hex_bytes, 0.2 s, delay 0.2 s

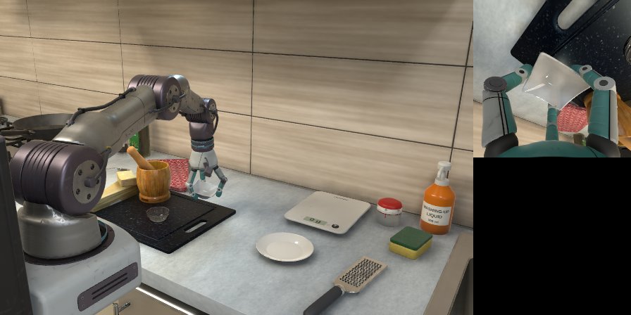R -80 461 1108, 3 100 9, -95 1 31, 56, tips 0 -36 123, 29 17 122, -30 17 123. Camera 526, 0 31 95, 100 -1 0

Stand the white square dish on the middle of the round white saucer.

8E35F27F38108438ECA83800800800800800800800800800
